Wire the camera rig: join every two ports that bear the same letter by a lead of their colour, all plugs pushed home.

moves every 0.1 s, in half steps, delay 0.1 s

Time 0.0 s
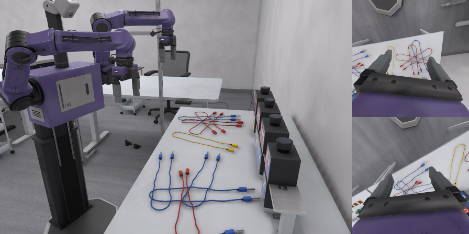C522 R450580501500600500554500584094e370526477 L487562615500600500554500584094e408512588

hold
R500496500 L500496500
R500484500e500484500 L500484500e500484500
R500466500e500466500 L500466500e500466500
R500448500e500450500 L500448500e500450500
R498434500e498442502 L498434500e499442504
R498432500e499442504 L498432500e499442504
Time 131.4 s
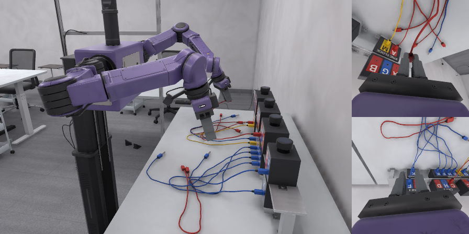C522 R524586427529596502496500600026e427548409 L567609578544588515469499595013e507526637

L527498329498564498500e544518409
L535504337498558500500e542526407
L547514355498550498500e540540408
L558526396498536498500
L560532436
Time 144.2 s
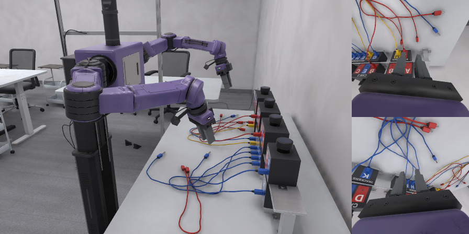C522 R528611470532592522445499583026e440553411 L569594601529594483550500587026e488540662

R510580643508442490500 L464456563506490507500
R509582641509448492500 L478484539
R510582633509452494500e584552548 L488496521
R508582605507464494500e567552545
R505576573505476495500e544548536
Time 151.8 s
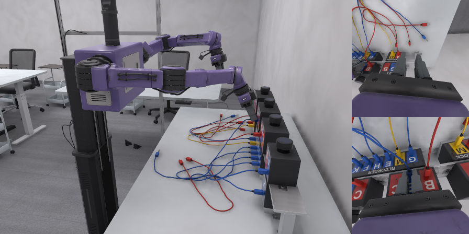C522 R586613525544589490522501598013e496555479 L563587611526596487545500590026e481543667

hold
hold
hold
R500500500500500500500
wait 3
R500500500500500500513
hold
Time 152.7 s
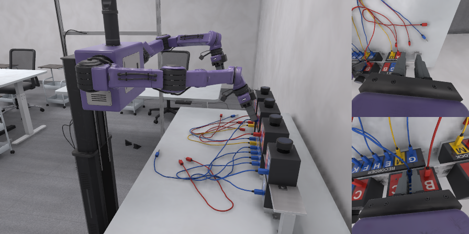C522 R586613525545589490522501598013e496555478 L563587611526596487545500590026e481543667

hold
hold
R492492502500500502500
R475474507501498504500
R450462504500488502500
R416468491500464502500e482478387
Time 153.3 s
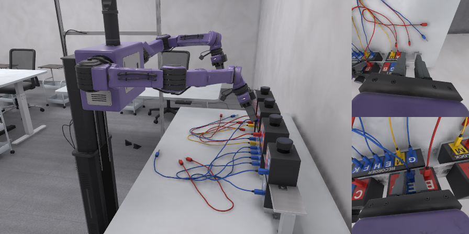C522 R585612525544589490521501598026e496554477 L563587611526596487545500590026e481542667

R392488472500440500500e465492346
R380510456502422500500e448510331
R379526450502414500500e433524340
R383534451502410502500e425534358
R388536456502408502500e419538376
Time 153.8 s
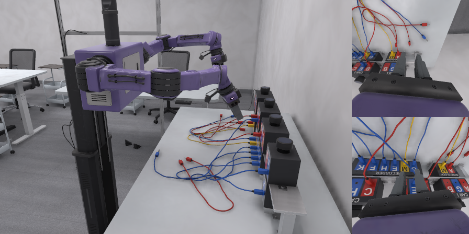C522 R565610520545589508483500599026e489552450 L563587611526596487545500590026e481543667

R393536457502408502500e416538393
R395536457502408500500e415540410
R394536455502408500500e418534423
R394536453502408500500e421530435
R392536451502408500500e425526446
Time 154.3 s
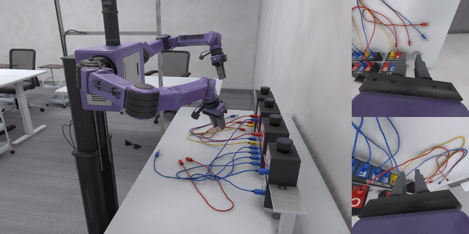C522 R545616512533589532432499573026e473560428 L563587611526596487545500590026e481542667

R389536450502408502500e426522452
R386538446502408502500e430520460
R382540443502408502500
R375544439502410500500
R379548440502416500500
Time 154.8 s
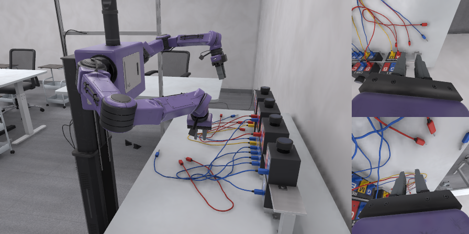C522 R521625501505588546401499512026e458564418 L563587611526596487545500590026e481542667

R402558451502434502500
R431556465500454502500
R463542481
hold
hold
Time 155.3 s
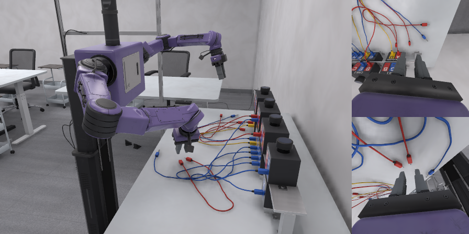C522 R503635492485588545405499469026e449566415 L563587611526596487545500590026e481542667

hold
hold
R502528500e498518502
R504554499502502498500
R504570499
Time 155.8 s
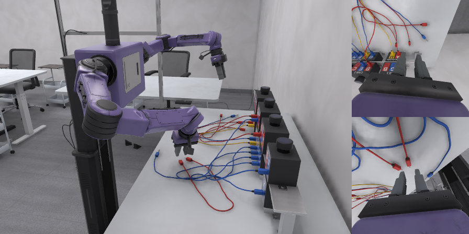C522 R502638492484588544405499468026e449566415 L563587611526596487545500590026e481542667

R502566500
R500544500500500498500
R498524500500500498474
hold
hold
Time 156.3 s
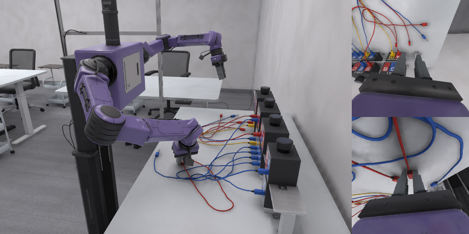C522 R503648492485588545405500469013e450571416 L563587611526596487545500590026e481543667

hold
R500498500
R500476500500504500500
R502452500500512500500
R510434500504536501500
R516432499507560503500
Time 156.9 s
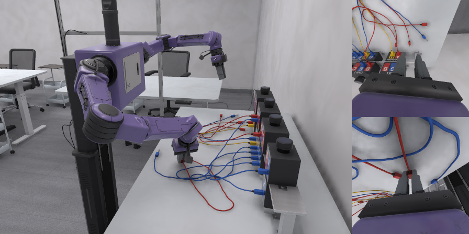C522 R503643492488588546404501473013e449570416 L563587611526596487545500590026e481543667

R524436497511578502500e444472477
R528442496510586500500e438478478
R529446494512588498500
R531448491512590498500
R532450489511590496500
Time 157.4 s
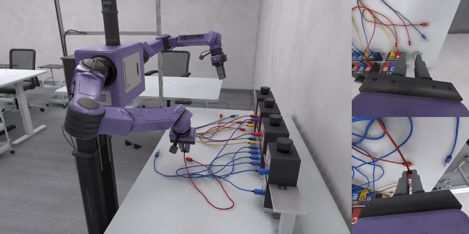C522 R508631491515585551404500527013e439564411 L563587611526596487545500590026e481542667

R532452489511590496500
R532452487509590494500
R534450485509590492500
R535448482508590490500
R542446477506588491500e519508504
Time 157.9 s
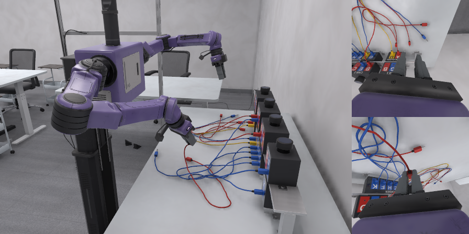C522 R515621488546581536438500579013e431560410 L563587611526596487545500590026e481542667

R559440471504576491500
R580436463503562493500
R606446451500552500500
R627462442500546510500
R640480438500548518500e612500538
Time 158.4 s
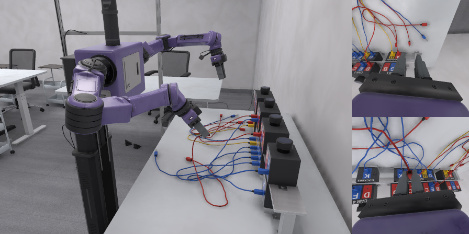C522 R529610481561578511482500598013e439561411 L563587611526596487545500590026e481542667

R646490436499552523500e621504550
R642502439499552523500e619504559
R634512447500546520500e610504565
R612522460501532514500e586504557
R584528474502518508500e561510546
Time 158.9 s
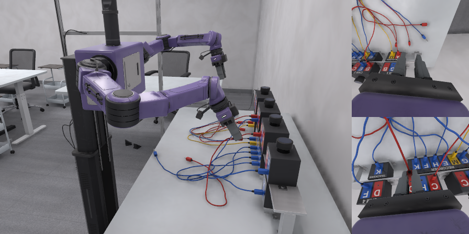C522 R558609469549587492516500599013e462561421 L563587611526596487544500590026e481543667

R550524483
hold
hold
R502502500
hold
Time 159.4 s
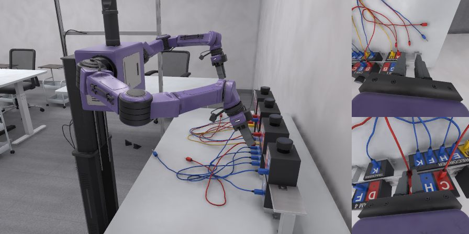C522 R567613466547588490521500598013e470563427 L563587611526596487545500590026e481543667

hold
hold
R502500500500500498500
R504502501498500492500
R508502500
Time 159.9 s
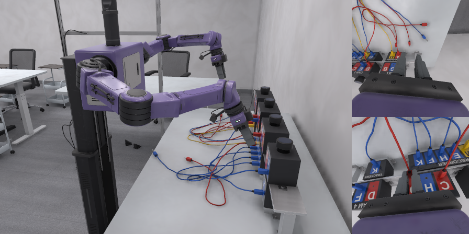C522 R567613466547588490521500598013e470563427 L563587611526596487545500590026e481543667

R512502499499500494500
R516500497
R516500497
R514500497
R514500497
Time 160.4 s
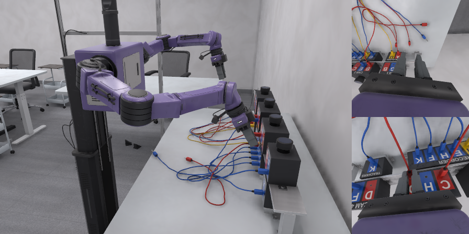C522 R570613466550586490521500598013e471563427 L563587611526596487545500590026e481543667

R516500497
R516500497
R518500496
R518500496
R520500496500500498500
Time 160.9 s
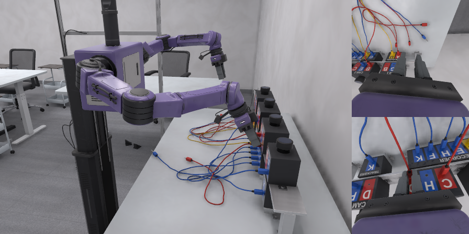C522 R572613465549586490521500598013e472563429 L563586611526596487545500590026e481543667

R523500495
R523500495
R525500495
R529502494
R535502493
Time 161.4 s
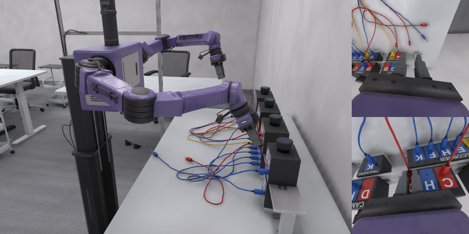C522 R573613465548587490521500598013e474563430 L562586611527596487545500589026e481543667

R539502492 L510506500
R510506498500500498500
R510504498 L514508499
hold
hold
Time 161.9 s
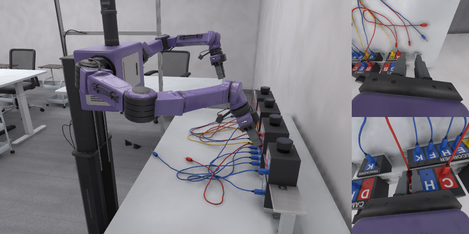C522 R573613465548587489521500598013e474562430 L563586612526596487545500590026e480543667

hold
hold
R506500501499500494500 L508504498
R500500500
R498500500 L505502497
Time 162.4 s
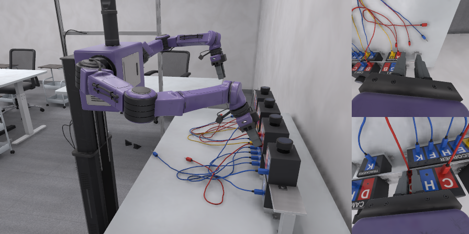C522 R573613465549587489521500598013e474562430 L563586611526596487544500590026e480543667

hold
hold
hold
hold
R498500500500500500513
hold
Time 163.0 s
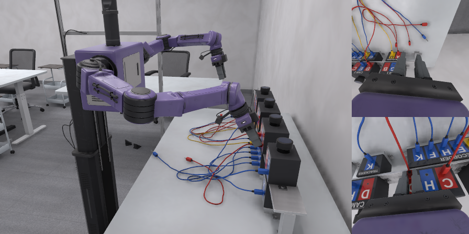C522 R573613465550586489521500598013e473562429 L563587611526596487544500590026e481542667

R498500500
R500500500
R498496500
R482478504
R459460511500494500500
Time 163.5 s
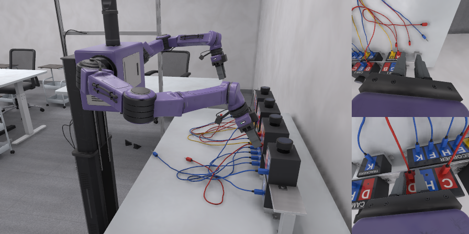C522 R572613465550586489521500598026e473562429 L563587611526596487545500590026e481542667

R424460528500474500500e450490457
R395474547500448502500e430500447
R376500561500428502500
R373520566500416502500
R375532567501412504500 L500500500
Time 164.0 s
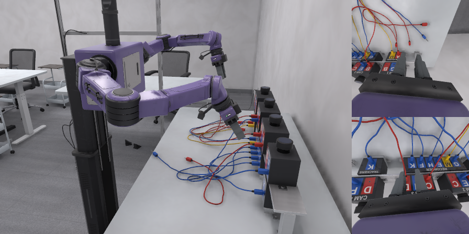C522 R555608472551586503493500600026e463560421 L563586611526596487545500590026e481542667

R379536566501408504500e425510465
R383536564501408504500e435510473
R384534561500408502500e442512479
R386532559500408502500e454508485
R385532557500408502500e463508489
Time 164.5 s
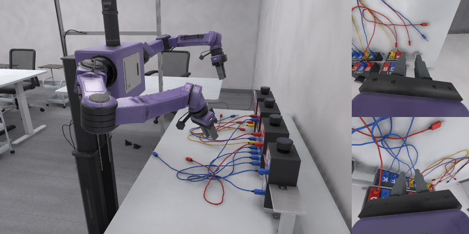C522 R531615485538587532436500577026e448562413 L563587611526596487545500590026e481543667

R387532555500408502500e474508493
R387532555498408500500e485508497
R384532553498408500500e492514500
R381534554498408500500
R376534553500410502500
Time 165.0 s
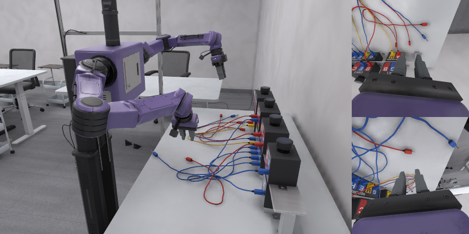C522 R508621496512588547403501523026e442564412 L563587611526596487545500590026e481543667

R372536554500410502500
R366538555498412500500e521524512
R368542552498416500500e526534517
R391550544498432500500e524540517
R421556531500452500500
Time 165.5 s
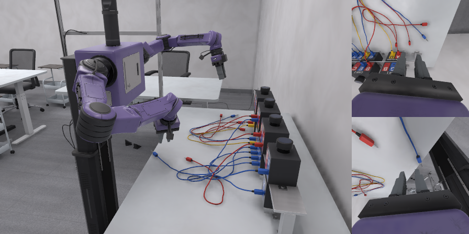C522 R482630507482588544407500462026e445568414 L563586611526596487545500590026e481543667

R455544518500472500500 L500500500
hold
hold
hold
hold
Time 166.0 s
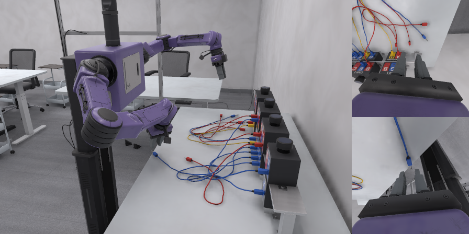C522 R474636510475588540415500447026e447573416 L563587611526596487545500590026e481543667

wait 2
R502526500
R502550500
R502566500
R502562500
R500544498
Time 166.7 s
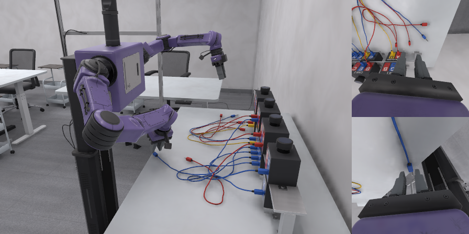C522 R474644510475588540415500447026e448575417 L563587611526596487545500590026e481543667

R500522498500500500474
hold
R500502500
hold
R500496500
R502472500500504500500e493494495
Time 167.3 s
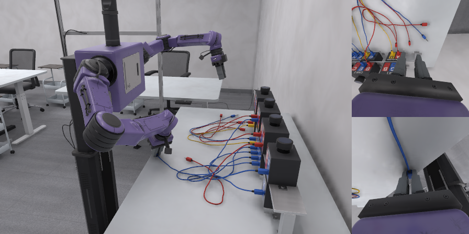C522 R475648510475588540415500447013e448577418 L563587611526596487545500590026e481543667

R508440498500512500500e489478488
R529404494500534500500e479460480
R554384486500558500500e472444473
R574376480500576500500e468440474
R583380476500586500500
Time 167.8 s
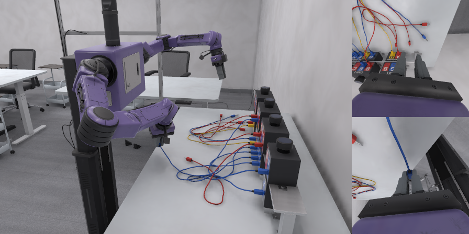C522 R480632509484588544406500466013e445572415 L563587611526596487545500590026e481543667

R592394472500590502500
R600408469502592500500
R607428465502592500500
R613442462502592500500e508480500
R618462459500592500500e524492505
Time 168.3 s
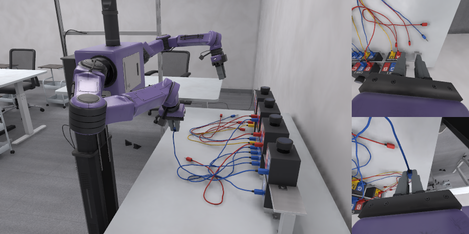C522 R499613503513588545404500528013e441561411 L563587611526596487545500590026e481543667

R620476456500592500500e532498507
R621488454500592498500e544498513
R623494452500592498500e556500521
R625496451500594498500e562502524
R626498449500594498500e572500532
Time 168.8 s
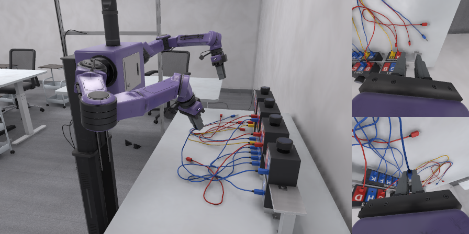C522 R524609494537588528440500580013e448560413 L563587611526596487545500590026e481543667

R630496446500594498500e580498540
R633498443500592498500e586498549
R637504442498588498500e592498560
R636514447500580500500e589498565
R618524457498558498500e572506558
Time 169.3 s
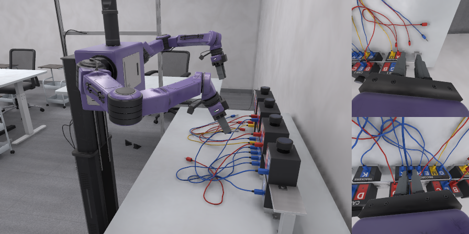C522 R551609483547588500501499600013e464560422 L563587611526596487545500590026e481542667

R590530471498536498500
R552524483
hold
R505506497500500500500
hold
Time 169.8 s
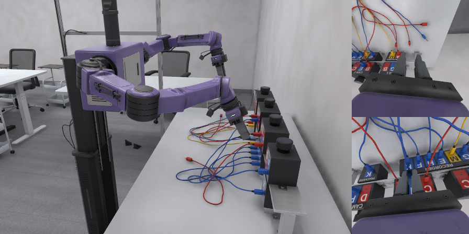C522 R565613478546588490522500598013e475561430 L563587611526596487545500590026e481543667

hold
hold
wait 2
R498500500
hold
hold
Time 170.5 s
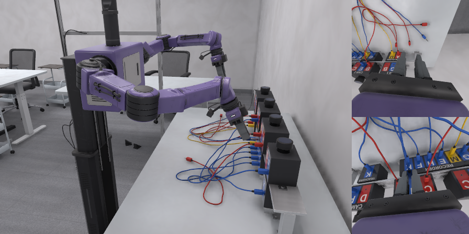C522 R565613478546588490521500598013e475561430 L563587611526596487545500590026e481543667

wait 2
R502500500
R506500501
R512500499
R514500499
R514500497
R514500497
